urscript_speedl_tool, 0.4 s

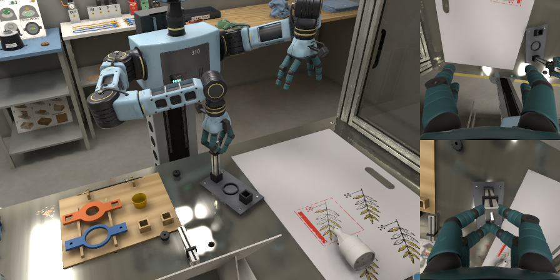R 4 633 865, 4 100 3, 76 -6 65, 13, tips 19 -13 130, 19 16 131, -19 5 127, -19 -5 127. L 261 457 972, 0 100 0, -87 0 -49, 112, tips 19 66 131, 19 -66 131, -19 -66 131, -19 66 131. Base. Camera 794, -2 57 82, 100 4 0

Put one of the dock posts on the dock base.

speedl(in_tool([-0.001, -0.001, 0.006, 0.00, 0.00, 0.00]), a=5) # right
rq_move(255) # right
set_thumb([0.000, 0.000, 0.000]) # right
set_index([0.000, 0.000, 0.000]) # right
set_middle([0.000, 0.000, 0.000]) # right
set_ring([0.000, 0.000, 0.000]) # right
speedl(in_tool([0.000, 0.000, 0.000, 0.00, 0.00, 0.00]), a=5) # left
rq_move(0) # left
set_thumb([0.000, 0.000, 0.000]) # left
set_index([0.000, 0.000, 0.000]) # left
set_middle([0.000, 0.000, 0.000]) # left
set_ring([0.000, 0.000, 0.000]) # left
set_base([0.000, 0.000, 0.000])
